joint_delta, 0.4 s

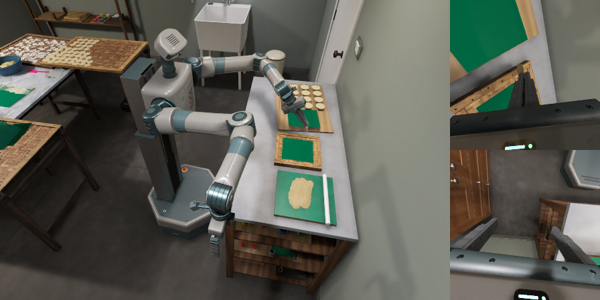R joints 104 4 88 90 76 91 86, 496 -637 1049, 0 0 -100, 0 100 0, 128. L joints 83 39 -83 103 50 -73 -28, 768 178 969, 64 -7 -77, 76 -8 64, 2. Torso joints 675. Base. Camera 637 -1054 1971, -19 66 -72, 96 26 -1

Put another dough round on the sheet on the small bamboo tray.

R502500499499498502501500 L512365484390493534473502 T498 B500500500
